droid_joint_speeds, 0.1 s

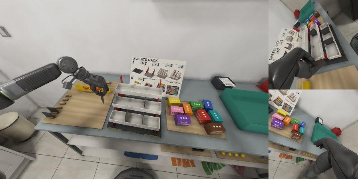R joints 104 138 -70 139 94 -80 19, 166 -478 292, 0 0 -100, 95 -30 0, 96, tips 15 -12 123, 21 106 124, 4 106 125, -13 107 122, -28 104 102. L joints 83 61 -77 101 105 -66 -42, 461 236 205, 9 7 -99, -23 97 5, 0, tips 16 -42 123, 20 -56 123, 4 -54 120, -10 -40 66, -21 -39 60. Torso joints 315. Base. Camera 85 7 612, 73 7 -68, 9 -100 0

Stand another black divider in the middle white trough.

[0.00, 0.01, -0.01, 0.00, 0.00, 0.01, -0.01, 0.00, 0.000, 0.000, 0.000, 0.000, 0.000, 0.000, 0.000, 0.000, 0.000, 0.000, 0.000, 0.000, 0.000, 0.000, 0.000, 0.08, -0.58, 0.06, -0.07, 0.02, -0.25, -0.12, 1.00, 0.000, 0.000, 0.000, 0.000, 0.000, 0.000, 0.000, 0.000, 0.000, 0.000, 0.000, 0.000, 0.000, 0.000, 0.000, 0.003, 0.000, 0.000, 0.00]
